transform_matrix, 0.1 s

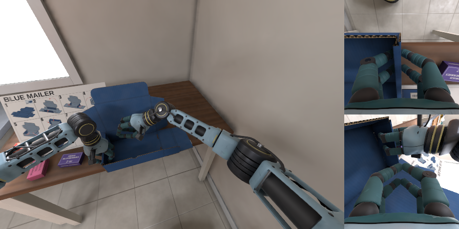R 483 248 932, -9 86 -50, -5 50 87, 0, tips 18 -5 131, 19 8 131, -19 4 130, -19 -9 130. L 412 330 821, 0 0 -100, -35 94 0, 4, tips 19 4 129, 19 -16 130, -19 -15 130, -19 5 129. Base. Head 4 42. Camera 137 8 1360, 74 5 -67, 7 -100 0
right matrix: -0.995 -0.051 -0.089 0.483 -0.102 0.499 0.860 0.248 0.001 0.865 -0.502 0.932; gripper: 0.000; thumb: 0.018 -0.005 0.131; index: 0.019 0.008 0.131; middle: -0.019 0.004 0.130; ring: -0.019 -0.009 0.130
left matrix: -0.935 -0.354 0.000 0.412 -0.354 0.935 0.003 0.330 -0.001 0.003 -1.000 0.821; gripper: 0.004; thumb: 0.019 0.004 0.129; index: 0.019 -0.016 0.130; middle: -0.019 -0.015 0.130; ring: -0.019 0.005 0.129
base: 0.000 0.000 0.000
head: 0.070 0.737

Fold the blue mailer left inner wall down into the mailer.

right matrix: -0.995 -0.051 -0.089 0.483 -0.102 0.499 0.861 0.248 0.001 0.865 -0.501 0.931; thumb: 0.018 -0.002 0.130; index: 0.019 0.002 0.129; middle: -0.019 0.002 0.128; ring: -0.019 -0.006 0.129
left matrix: -0.936 -0.352 -0.002 0.409 -0.352 0.936 0.005 0.329 0.001 0.005 -1.000 0.820; gripper: 0.000; thumb: 0.019 -0.006 0.123; index: 0.019 0.002 0.122; middle: -0.019 0.002 0.122; ring: -0.019 -0.011 0.120
